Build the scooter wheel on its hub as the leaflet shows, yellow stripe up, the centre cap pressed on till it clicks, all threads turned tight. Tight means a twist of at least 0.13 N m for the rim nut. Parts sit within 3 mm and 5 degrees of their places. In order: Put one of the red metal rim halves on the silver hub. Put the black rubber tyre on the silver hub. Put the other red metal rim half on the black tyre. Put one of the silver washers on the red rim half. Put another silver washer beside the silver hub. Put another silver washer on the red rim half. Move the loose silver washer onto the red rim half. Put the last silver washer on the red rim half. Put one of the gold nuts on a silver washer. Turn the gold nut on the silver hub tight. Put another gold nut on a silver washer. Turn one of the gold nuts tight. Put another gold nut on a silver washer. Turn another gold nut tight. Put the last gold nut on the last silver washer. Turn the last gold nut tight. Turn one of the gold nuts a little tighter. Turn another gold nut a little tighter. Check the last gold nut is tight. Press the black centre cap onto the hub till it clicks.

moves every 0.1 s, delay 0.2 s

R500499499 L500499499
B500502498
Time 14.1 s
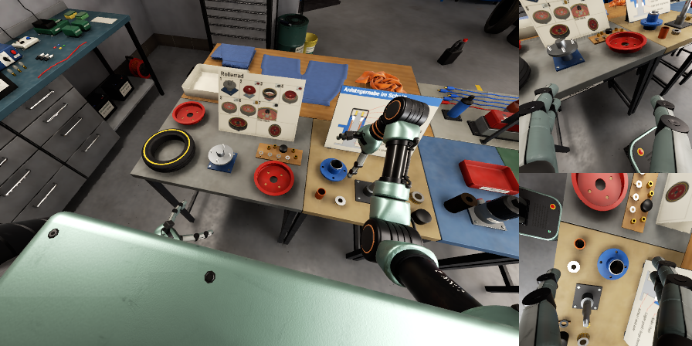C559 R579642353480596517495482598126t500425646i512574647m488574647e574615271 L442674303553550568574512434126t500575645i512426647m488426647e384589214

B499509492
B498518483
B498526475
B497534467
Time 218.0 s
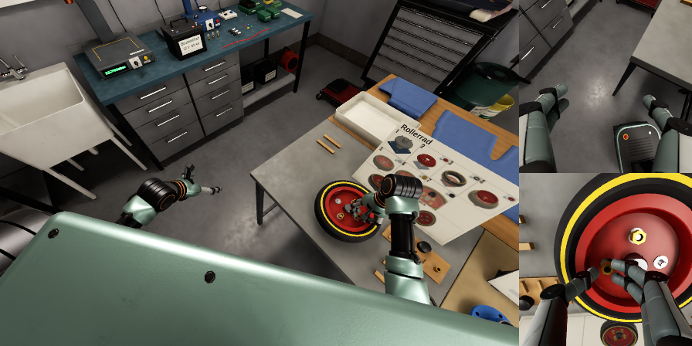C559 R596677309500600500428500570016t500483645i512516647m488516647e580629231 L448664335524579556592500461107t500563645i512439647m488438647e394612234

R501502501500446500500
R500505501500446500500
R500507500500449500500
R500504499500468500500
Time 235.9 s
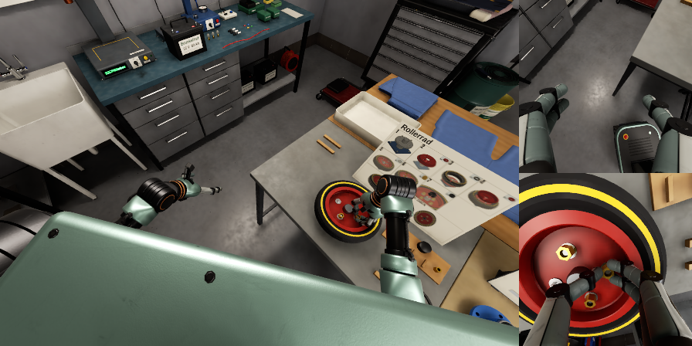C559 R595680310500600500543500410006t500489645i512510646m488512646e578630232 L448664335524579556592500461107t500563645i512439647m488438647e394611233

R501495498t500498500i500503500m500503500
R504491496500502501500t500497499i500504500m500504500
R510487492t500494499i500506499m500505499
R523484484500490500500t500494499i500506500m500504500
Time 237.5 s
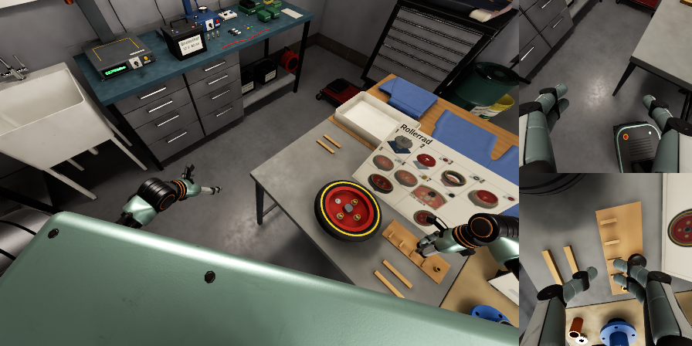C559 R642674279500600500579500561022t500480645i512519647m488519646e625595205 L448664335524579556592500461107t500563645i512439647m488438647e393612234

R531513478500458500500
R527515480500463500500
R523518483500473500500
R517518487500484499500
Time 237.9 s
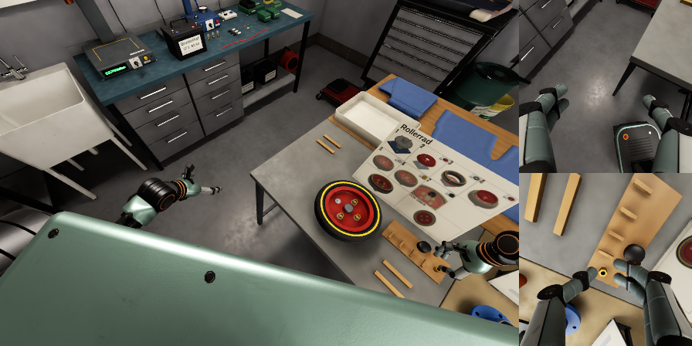C559 R657680269500600500526500597022t500480645i512519647m488519646e629588203 L448664335524579556592500461107t500563645i512439647m488438647e394612234

R510515493500493499500
R504510497
R500505499
hold
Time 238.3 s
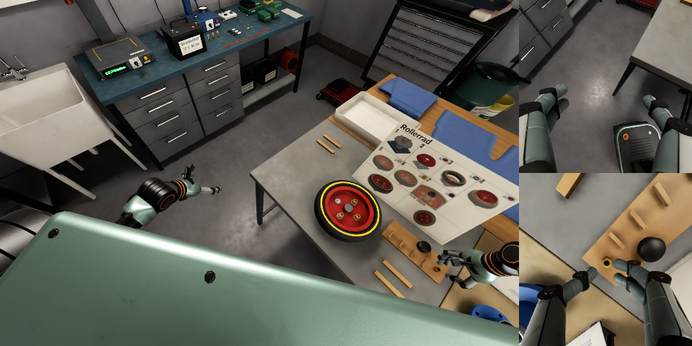C559 R664688265499600500505500600022t500480645i512519647m488519646e626593205 L448664335524579556592500461107t500563645i512439647m488438647e393612234

hold
hold
hold
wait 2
R498499500
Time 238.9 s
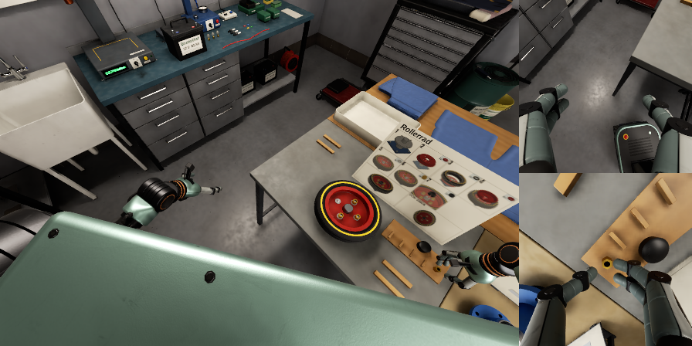C559 R664688265500600500505500600022t500480645i512519647m488519646e625595205 L448664335524579556592500461107t500563645i512439647m488438647e393612234

hold
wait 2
R499503499
R499508499501501500500
R499511500
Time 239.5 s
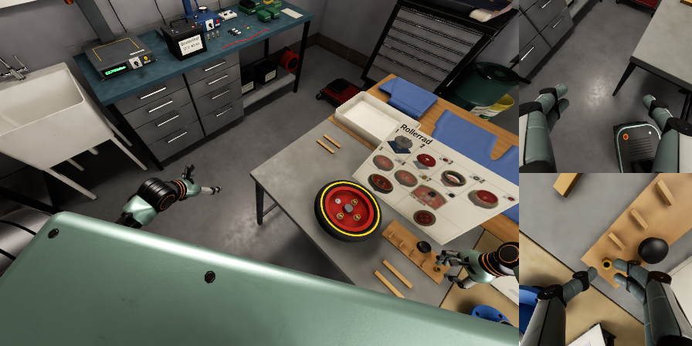C559 R664688265500600500505500600022t500480645i512519647m488519646e625595205 L448664335524579556592500461107t500563645i512439647m488438647e394612234

R499512500
R499510499
R499506499
R499503499
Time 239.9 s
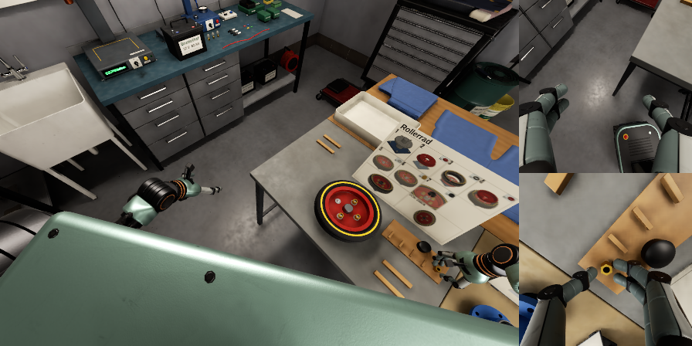C559 R663693265500600500506500600022t500480645i512519647m488519646e622599207 L448664335524579556592500461107t500563645i512439647m488438647e394612234

hold
hold
hold
Rt500504500i500495500m500496500
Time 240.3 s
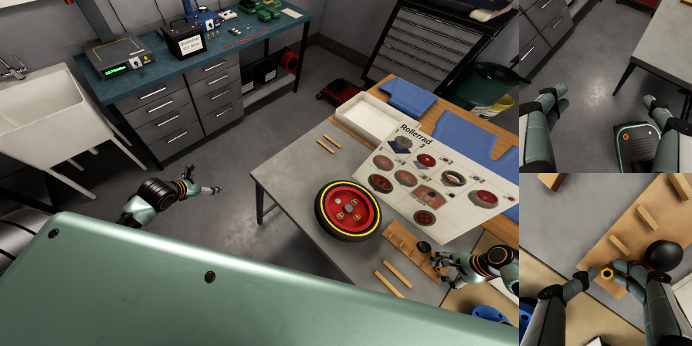C559 R663695265500600500506500600022t500480645i512519647m488519646e621601208 L448664335524579556592500461107t500563645i512439647m488438647e394612234

R500498500500499500500
Rt500504500i500495500m500496500
R499499499500499500500t500504500i500495500m500496500
R499499499500498500500t500504500i500495500m500496500
R498498500t500504500i500495500m500496500
R494491503500501500500t500501500i500499500m500499500
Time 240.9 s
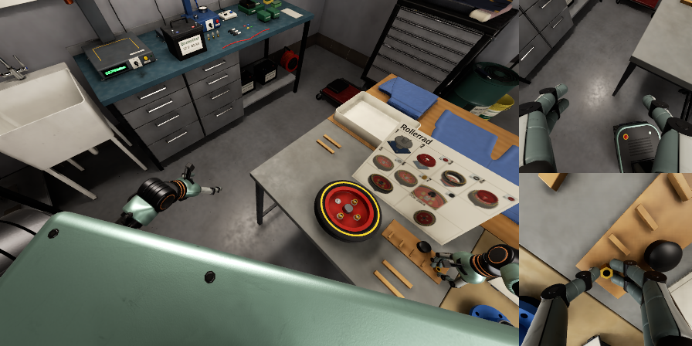C559 R663695265500600500505500600013t500484645i512514647m488515646e621601208 L448664335524579556592500461107t500563645i512439647m488438647e394612234

R488484508500501500500t500505498i500496498m500497499
R474476519500489500500t500510495i500493496m500493497
R461472529500475500500t500513494i500490495m500491496
R455472533500461500500t500511495i500491496
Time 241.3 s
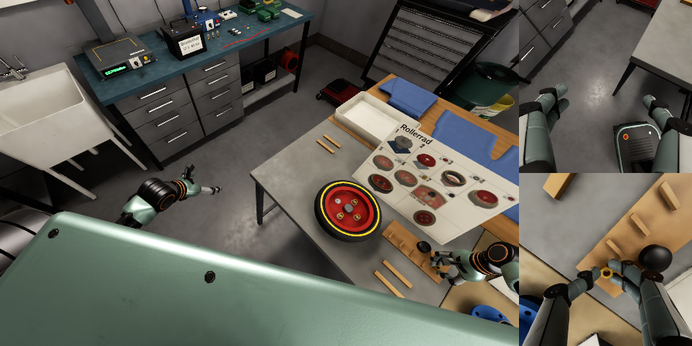C559 R661692267500600500504500600010t500486646i512512647m488513647e622599206 L448664335524579556592500461107t500563645i512439647m488438647e393612234

R454476534500452500500t500511496i500491497m500491497
R453478535500447500500
R453479535500447500500
R453481536500447500500
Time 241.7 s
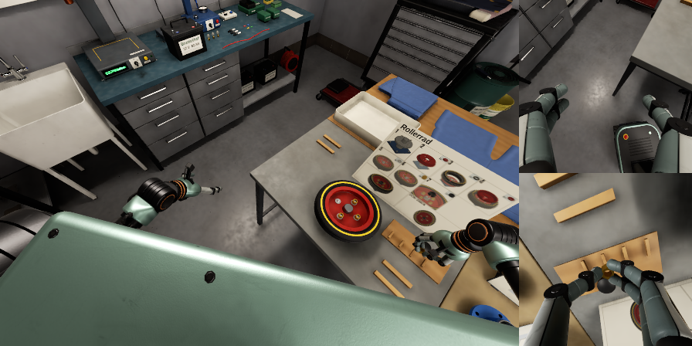C559 R642681281500600500451500587006t500488644i512510646m488511646e621601207 L448664335524579556592500461107t500563645i512439647m488438647e394612234

R453483535500448500500
R453484535500449500500
R454486534500449500500
R454489534500449500500
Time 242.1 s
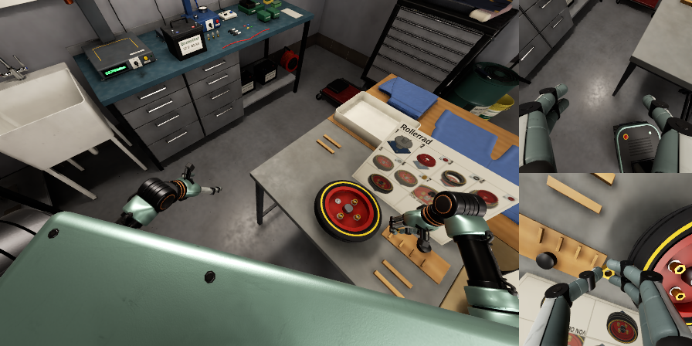C559 R622672297500600500403500525005t500489644i512510646m488511646e608616218 L448664335524579556592500461107t500563645i512439647m488438647e394612234

R454492534499449500500
R454496534500450500500
R453500534500450500500
R461507528500462500500
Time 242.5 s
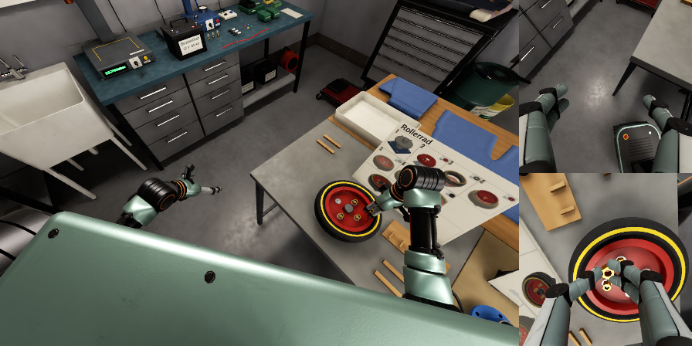C559 R601668312500600500414500449005t500488645i512510646m488511646e586627236 L448664335524579556592500461107t500563645i512439647m488438647e394612234

R470514522500477500500
R481517514501488500500
R491515506
R498510500
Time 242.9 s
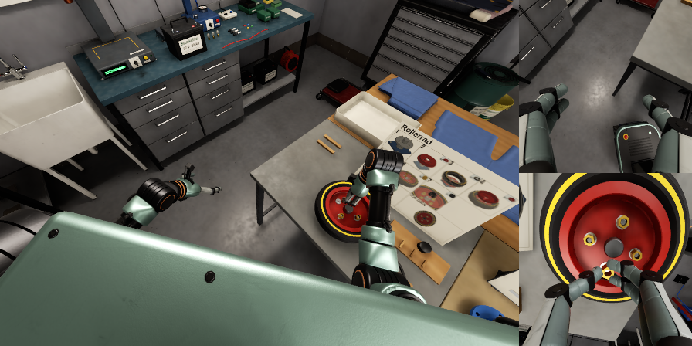C559 R584671325500600499455499411005t500488645i512510646m488511646e567628249 L448664335524579556592500461107t500563645i512439647m488438647e394612233

R500504499
hold
hold
hold
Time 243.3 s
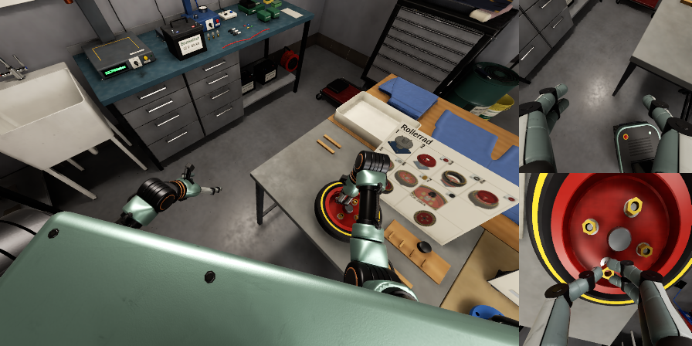C559 R581676327500600500458500409005t500488645i512510646m488511646e564628250 L448664335524579556592500461107t500563645i512439647m488438647e394611234

R501500499
hold
R501502498
R500504498
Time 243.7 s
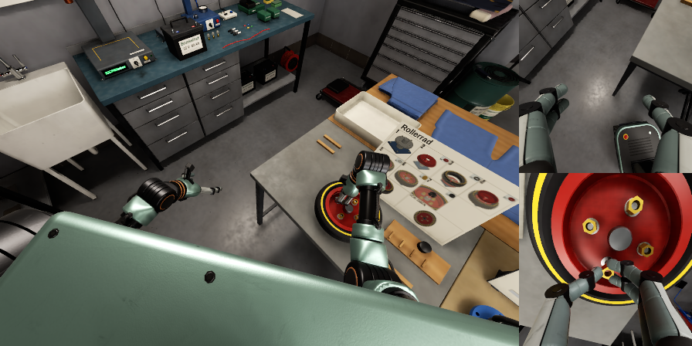C559 R581676327500600500458500409005t500488645i512510646m488511646e564628250 L448664335524579556592500461107t500563645i512439647m488438647e394611233

R500504498
R500503498
R500503499
R500502499
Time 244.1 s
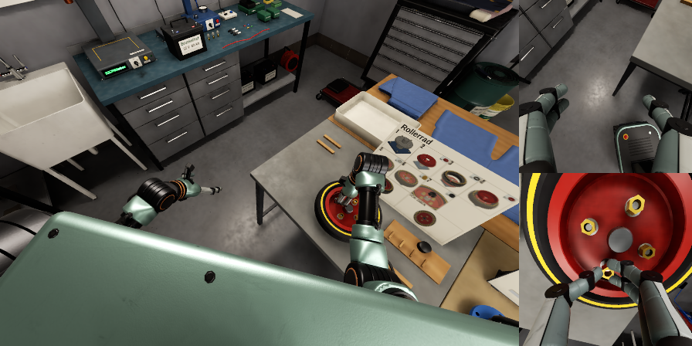C559 R581678327500600500458500409005t500488645i512510646m488511646e564628250 L448664335524579556592500461107t500563645i512439647m488438647e394612234

R500501499
R499501499500501500500
R499500500500505500500
R499500500500514500500
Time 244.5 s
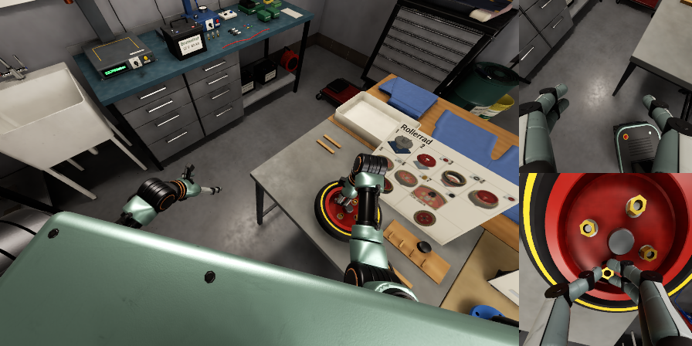C559 R581679327500600500458500409006t500488645i512510646m488511646e564628249 L448664335524579556592500461107t500563645i512439647m488438647e394612234

R500500499500532500500
R500500499500547500500
R500500499501552500500
R500500498501555500500
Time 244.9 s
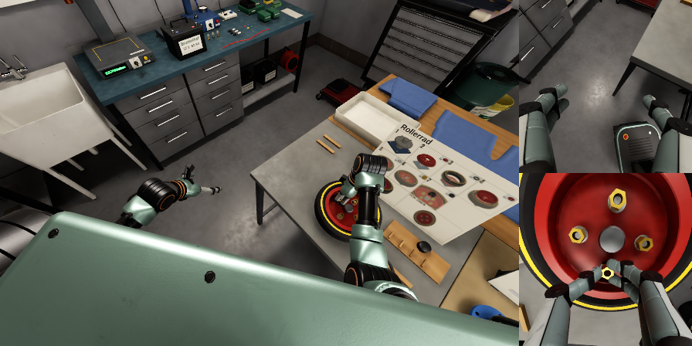C559 R582679327500600500429500429005t500488645i512510646m488511646e564628250 L448664335524579556592500461107t500563645i512439647m488438647e394612234

R500500498500555500500t500512495
R500500498500555500500
R499500498500555500500
R499500498500554500500
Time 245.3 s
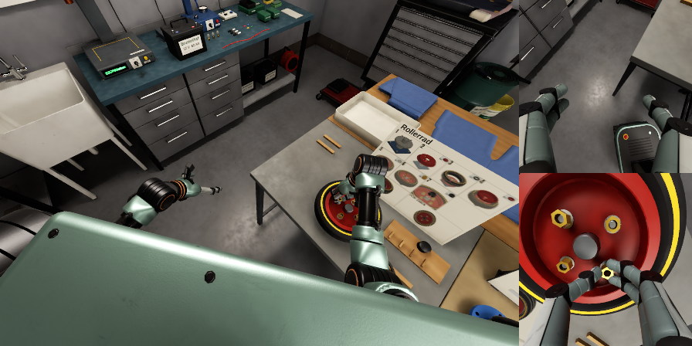C559 R582679326500600500400500504005t500488645i512510646m488511646e564628249 L448664335524579556592500461107t500563645i512439647m488438647e394612234

R499500498500554500500
R499500498500553500500
R498500499500554500500
R498500499500554500500
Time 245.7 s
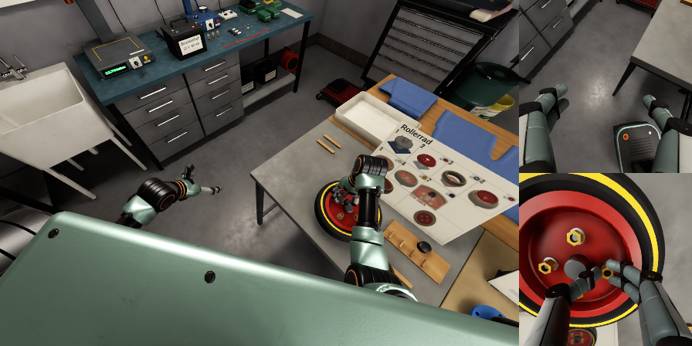C559 R582679326500600500435500576005t500488645i512509646m488511646e564628249 L448664335524579556592500461107t500563645i512439647m488438647e394612234

R498500499500555500500
R498500499500555500500
R498500499500554500500
R498500500501553500500
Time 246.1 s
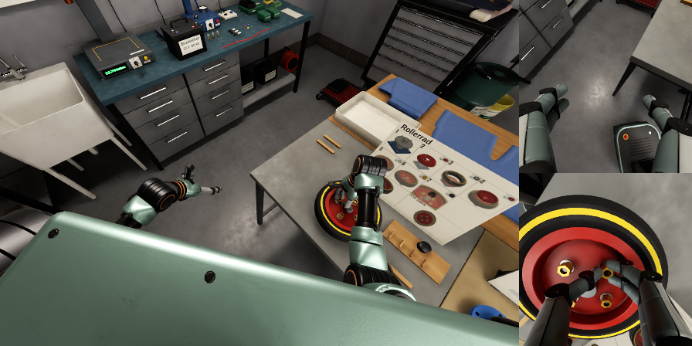C559 R581679326500600500513500599005t500488645i512509646m488511646e564628249 L448664335524579556592500461107t500563645i512439647m488438647e394612234

R498500500501554500500
R498500500500553500500
R499500501500553501500
R499500501500554501500
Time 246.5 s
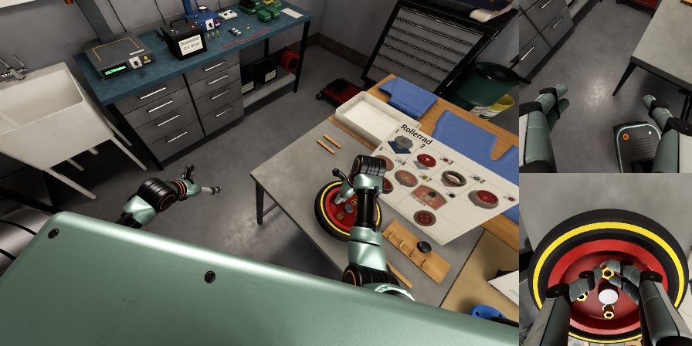C559 R581679326500600500582499558005t500488645i512510646m488511646e563628248 L448664335524579556592500461107t500563645i512439647m488438647e394612234

R499500501500555500500
R500500501500554500500
R500500500500555500500
R500500500500554500500
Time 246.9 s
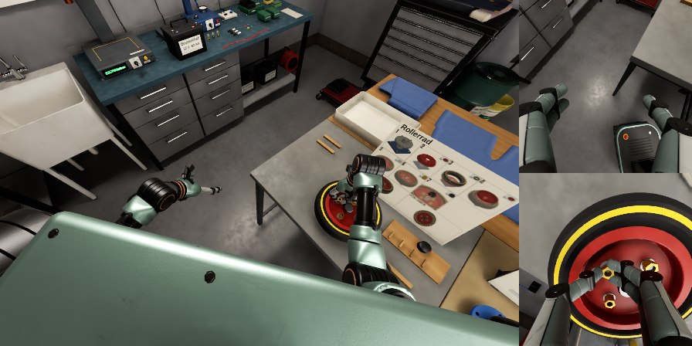C559 R580679327500600500598500480005t500489645i512510646m488511646e563628249 L448664335524579556592500461107t500563645i512439647m488438647e394612234

R500500500500554500500
R500500500501547500500
R500500500501528500500
hold
